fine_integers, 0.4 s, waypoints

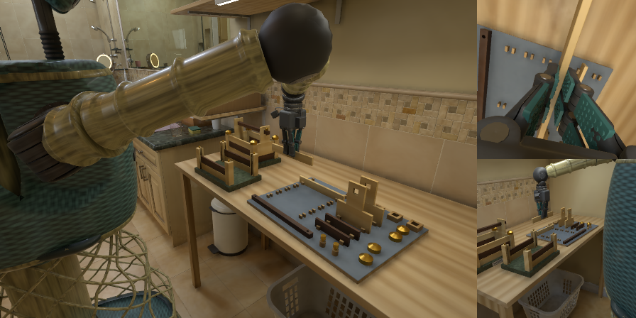R 731 -42 164, 0 0 -100, 96 29 0, 7. Base. Camera 283 -859 491, 27 89 -36, 95 -30 -3
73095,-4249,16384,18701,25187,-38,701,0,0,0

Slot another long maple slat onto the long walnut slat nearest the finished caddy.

65848,8498,18611,18159,25592,-85,18,3,0,-3
